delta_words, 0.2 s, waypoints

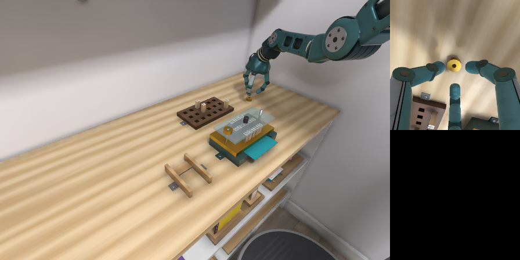R 264 410 799, -2 100 4, 47 5 -88, 38, tips 0 -27 153, 24 14 153, -24 14 152. Base. Camera 1261, 2 63 78, 100 -2 0

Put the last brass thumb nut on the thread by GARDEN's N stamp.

R left 2 down 14 open 1i500500500m500500500 B500500500
